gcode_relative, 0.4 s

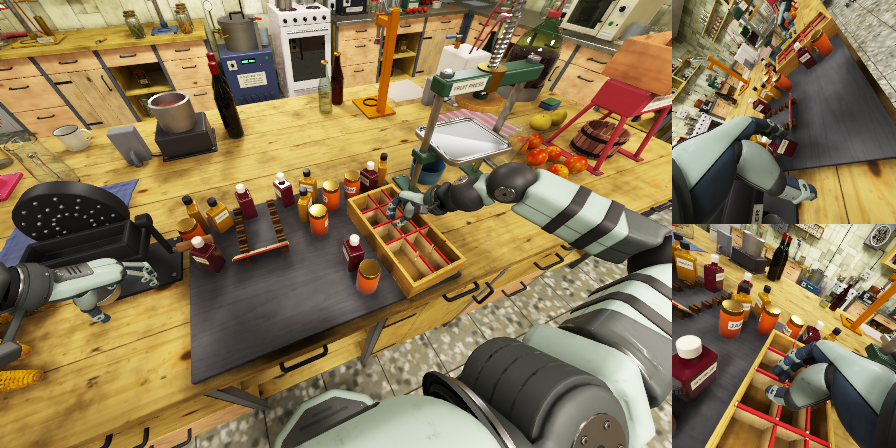R 461 -322 144, 3 38 -92, 100 -7 0, 14, tips 13 26 105, 20 53 105, 5 52 105, -8 34 55. L 425 248 208, 1 0 -100, -54 84 0, 70, tips 12 2 105, 20 -80 105, 6 -81 105, -8 -34 55. Base. Head -21 50. Camera 124 -29 628, 60 -23 -77, -36 -93 0

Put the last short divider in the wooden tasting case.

T1 G91 G1 X28.9 Y87.4 Z3.1 A-5.7 B-1.2 C0.0 S14.3
T2 G91 G1 X0.2 Y0.4 Z-0.2 A0.0 B0.0 C0.0 S70.0
